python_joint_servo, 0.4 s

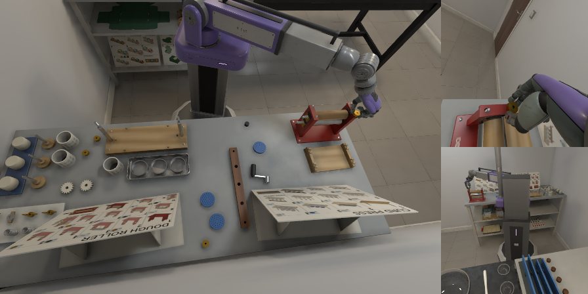R joints -68 94 162 2 -57 -3, 312 704 1035, -1 -1 -100, 34 94 -1, 16, tips 15 31 121, 23 62 122, 6 62 122, -8 29 68, -16 30 59. Torso joints 696. Base. Camera 903 176 1705, -44 -1 -90, -16 98 7
arm.servo_j([-1.186, 1.636, 0.162, 0.034, -1.002, -0.045])
arm.gripper.move(0.016)
arm.move_thumb(0.015, 0.031, 0.121)
arm.move_index(0.023, 0.062, 0.122)
arm.move_middle(0.006, 0.062, 0.122)
arm.move_ring(-0.008, 0.029, 0.068)
arm.move_little(-0.016, 0.030, 0.059)
torso.move(0.696)
base.move(0.000, 0.000, 0.000)

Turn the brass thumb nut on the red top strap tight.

arm.servo_j([-1.316, 1.633, 0.188, -0.522, -1.244, 0.977])
arm.gripper.move(0.001)
arm.move_thumb(0.019, 0.054, 0.111)
arm.move_index(0.022, 0.053, 0.120)
arm.move_middle(0.006, 0.052, 0.118)
arm.move_ring(-0.008, 0.028, 0.064)
arm.move_little(-0.016, 0.030, 0.058)
